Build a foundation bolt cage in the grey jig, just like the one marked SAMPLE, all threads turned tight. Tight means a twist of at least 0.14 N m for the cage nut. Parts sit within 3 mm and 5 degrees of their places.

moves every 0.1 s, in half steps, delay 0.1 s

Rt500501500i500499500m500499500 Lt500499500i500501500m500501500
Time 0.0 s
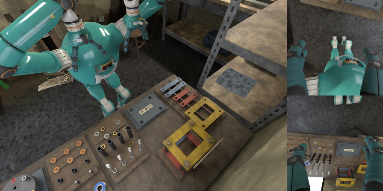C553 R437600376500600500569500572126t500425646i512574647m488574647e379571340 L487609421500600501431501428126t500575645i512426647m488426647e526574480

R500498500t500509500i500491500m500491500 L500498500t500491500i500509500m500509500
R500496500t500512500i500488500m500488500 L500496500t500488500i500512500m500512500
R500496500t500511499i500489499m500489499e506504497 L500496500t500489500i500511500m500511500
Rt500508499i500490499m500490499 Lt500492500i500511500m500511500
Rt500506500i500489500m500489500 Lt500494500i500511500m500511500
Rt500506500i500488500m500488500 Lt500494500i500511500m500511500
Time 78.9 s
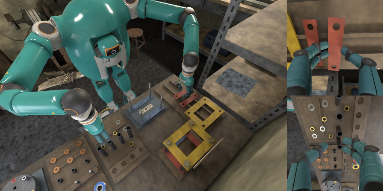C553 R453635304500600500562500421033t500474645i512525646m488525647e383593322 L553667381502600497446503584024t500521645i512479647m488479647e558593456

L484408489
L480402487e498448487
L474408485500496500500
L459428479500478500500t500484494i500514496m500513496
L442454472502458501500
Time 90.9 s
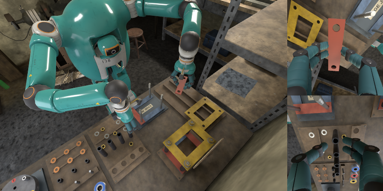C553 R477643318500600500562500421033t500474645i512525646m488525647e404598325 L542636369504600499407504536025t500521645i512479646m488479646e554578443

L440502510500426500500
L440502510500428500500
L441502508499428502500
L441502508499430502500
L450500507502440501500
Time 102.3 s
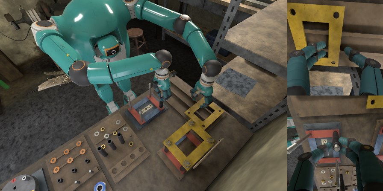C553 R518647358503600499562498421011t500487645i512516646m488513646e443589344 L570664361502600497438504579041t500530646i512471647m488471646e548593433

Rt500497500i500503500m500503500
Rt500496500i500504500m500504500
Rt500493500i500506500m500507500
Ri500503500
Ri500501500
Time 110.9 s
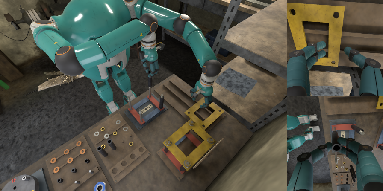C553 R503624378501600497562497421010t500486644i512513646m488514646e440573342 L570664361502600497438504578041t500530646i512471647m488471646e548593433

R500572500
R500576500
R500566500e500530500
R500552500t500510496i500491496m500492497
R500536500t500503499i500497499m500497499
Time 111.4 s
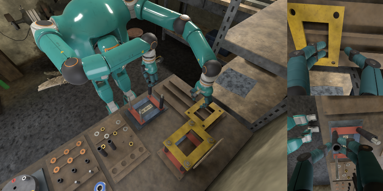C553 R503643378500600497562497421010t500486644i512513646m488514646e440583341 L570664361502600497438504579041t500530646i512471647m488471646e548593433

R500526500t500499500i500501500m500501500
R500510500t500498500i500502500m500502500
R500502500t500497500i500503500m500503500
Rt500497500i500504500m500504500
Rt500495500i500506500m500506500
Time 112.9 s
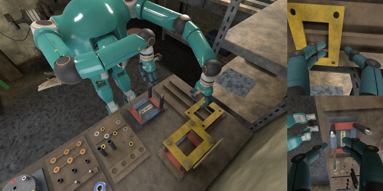C553 R500634372501600496562496421033t500475645i512524646m488525646e435579337 L570664361502600497438504578041t500530646i512471647m488471646e548593433

R443502406502500501500e420496455
R443502406502500501500e420500462
R444502407e423502471
R444500407502500501500e424498476
R444504407e427500482
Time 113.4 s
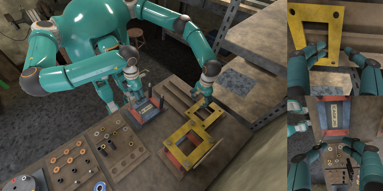C553 R484635347501600498562498421033t500475645i512524646m488525646e413579326 L570664361502600497438504579041t500530646i512471647m488471646e548593433

R444506407502500501500e433502485
R444504407e435498489
R444514407e442504493
R446518408500500500500e447506496
R449524414e455508498
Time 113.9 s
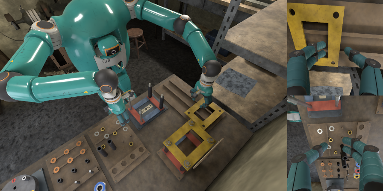C553 R468637321500600500562500421033t500475645i512524646m488525646e394580322 L570664361502600497438504579041t500530646i512471647m488471646e548593433

R453530424e466510499
R466522442
R477514464
R488510484
R498502495
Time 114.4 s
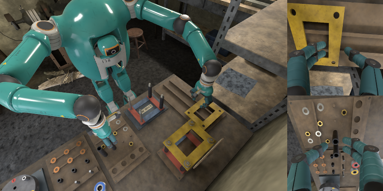C553 R457643303500600500562500421033t500475645i512524646m488525646e385582322 L570664361502600497438504578041t500530646i512471647m488471646e548593433

hold
hold
R498514503 L501512498500502500500
R494528506 L502526497
R493538505 L502534497
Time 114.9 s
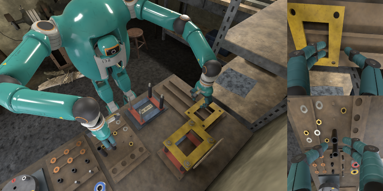C553 R457644303500600500562500421033t500475645i512524646m488525646e385582322 L570665360502600497439504579041t500530646i512471647m488471646e548593432

R496536503t500503500i500497500m500496500 L502530497t500495500i500504500m500504500
R499532502t500501500i500498500m500498500 L501526498i500505500m500505500
R499526502t500507499i500494499m500495499 L500522500t500495500i500505500
R500514500t500501500i500499500m500499500 L500514500i500502500m500501500
Rt500506499i500495499m500495499 Lt500493498i500505499m500505499
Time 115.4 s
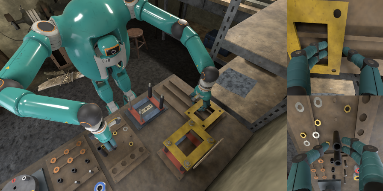C553 R456653304500600500562500421027t500477645i512522646m488522646e384587322 L570673360502600497439504579033t500525646i512475647m488475646e545598430

Rt500498501i500501501m500501501 Lt500489496i500508498m500508498
Rt500498501m500500501 Lt500490497m500507498
Rt500502501i500497501m500498501 Lt500492498m500506499
Ri500495500m500495500 Lt500493498i500506498m500505499
Rt500505500i500494500m500494500 Lt500494498m500504499
Rt500505500i500494500m500494500 Li500505499
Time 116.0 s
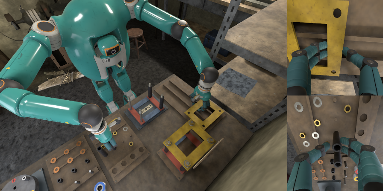C553 R456654304500600500562500421020t500481645i512518647m488518647e384587322 L570673360502600497439504579030t500523645i512477646m488476646e545598430

Rt500502500i500499500m500498500 Lt500494499i500504499
Rt500505498i500496498m500496498
Rt500511495i500491496m500492496 Li500505499
Rt500515493i500488495m500488495 Li500504499m500503499
R500496500 L499500502t500495498
R500482500t500514494i500488496m500488496 L494500506t500496499i500503500m500502500
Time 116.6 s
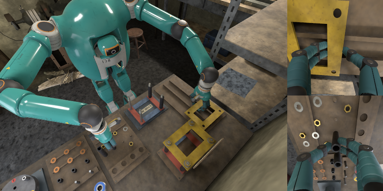C553 R456654303500600500562500421012t500485645i512514646m488514646e384587322 L570673360502600497439504579030t500524646i512476646m488476646e545598430

R501466503 L489500516t500497499
R509454509 L479500529i500504499m500504499
R520444522 L471502539m500504499
R536436538 L464502548i500504499m500503499
R548430550e541466500 L457500556t500498500m500503499
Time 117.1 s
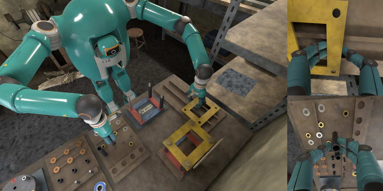C553 R459642307500600500562500421011t500485645i512513646m488514646e385583322 L565673366502600497439504579031t500523645i512475647m488475647e550597438

R552428554 L454502561502502501500i500505499m500504499
R553426557 L454502561t500498499i500506498m500505499
R554424555 L454500561t500498499i500505499m500504499
R554428555 L454502561i500504499
R556444559 L455502560i500506499m500505499
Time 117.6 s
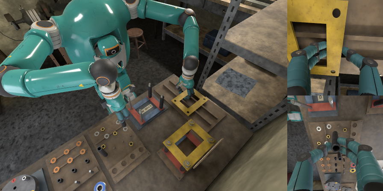C553 R474623321500600500562500421011t500485645i512513646m488514646e398574323 L553673383503600497439504579031t500523645i512475647m488475647e558595455

R556462559 L453502559t500497499i500507498m500506498
R544482545 L455502560t500496499
R528496532 L455500560m500507499
R512502516 L459500553t500495499i500508498
L465502542t500496499i500506499m500505499
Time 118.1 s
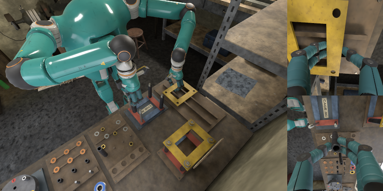C553 R485616334500600500562500421011t500485645i512513646m488514646e412571326 L541673399502600497439504580030t500523645i512475646m488475646e560593468

L476502530t500499500i500502500m500502500
L484502521t500501500i500499500m500499500
Lt500502500i500498500m500498500
L498502503t500504500i500497500m500497500
R500498500 L500500500t500504500
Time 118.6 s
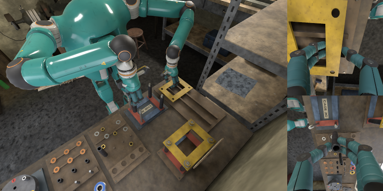C553 R485616334500600500562500421011t500485645i512513646m488514646e412571326 L536673405502600497439503580034t500524645i512472647m488472647e561592473

Lm500498499
hold
hold
hold
L502498497m500499500
hold
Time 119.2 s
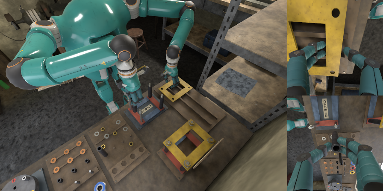C553 R485616334500600500562500421011t500485645i512513646m488514646e412571326 L536673405502600497440503580040t500527645i512471647m488470646e561592473

hold
hold
R513502510e513494505
R525504516498500499500e525494509
R529506518497500498500e525498509 Lt500502500m500501501
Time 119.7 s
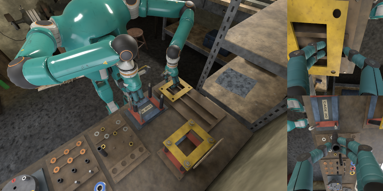C553 R487617335500600500562500421011t500485645i512513646m488514646e413570327 L536673405502600497440503580040t500527645i512471647m488470646e561592472

R522510514
R510514506 Lt500502500
R501514498 Lm500501500
R498514499
R499514502
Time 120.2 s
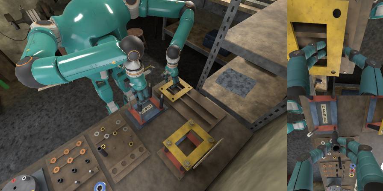C553 R491620337501600498562498421011t500485645i512513646m488514646e417571328 L536673405502600497440503580042t500530645i512471647m488471647e561592472

R502508501
R502502501
hold
hold
R500510500
R500526500
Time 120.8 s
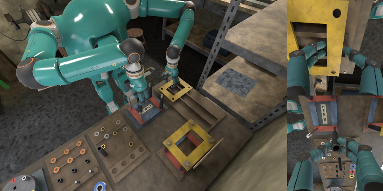C553 R491622337501600498562498421011t500485645i512513646m488514646e417572328 L536673405502600497440503580042t500530645i512471647m488471647e561592472

R500546500
R500560500
R498572499
R500576500
R500566500498500499500
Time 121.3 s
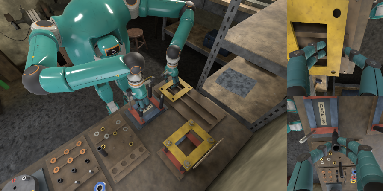C553 R491635337501600499562498421011t500485645i512513646m488514646e417580327 L536673405502600497440503580042t500530645i512471647m488471647e561592472

R500552500t500510496i500491496m500491496
R500538500t500504499i500497499m500497499e502512501
R500524500t500499500i500501500m500501500
R500510500t500498500i500502500m500502500
Rt500497500i500503500m500503500
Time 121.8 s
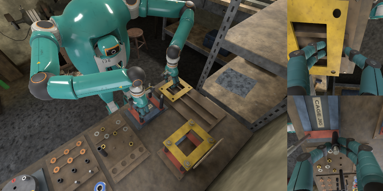C553 R491648337501600498562498421014t500484645i512514647m488515647e417586327 L536673405502600497440503580042t500530645i512471647m488471647e561592472

Rt500496500i500504500m500504500
Rt500495500i500507500m500506500
Rm500504500
hold
R500498500i500501500
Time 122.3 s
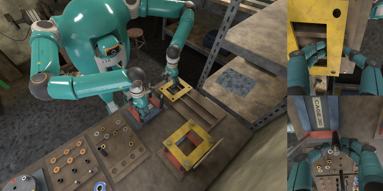C553 R491649337501600498562498421026t500478645i512521647m488521647e417586327 L536673405502600497440503580042t500530645i512471647m488471647e561592472

R500484500
R498464499t500497500i500502500m500503500
R496438495
R488426489i500502500
R462448465502500501500
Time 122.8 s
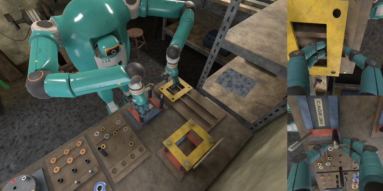C553 R490641337501600498562497421031t500475645i512523647m488523647e416583327 L536673405502600497440503580042t500530645i512471647m488471647e561592472

R437480437
R423498425502500501500
R423502425502500501500e424492485
R425504426
R426504427
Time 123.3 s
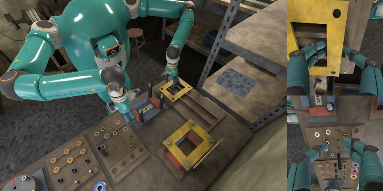C553 R474635321501600499562499421033t500475645i512524647m488524647e399579323 L536673405502600497440503580042t500530645i512471647m488471647e561592472

R424510428501500503500
R425516429
R432526432
R439532441500500500500
R455528457
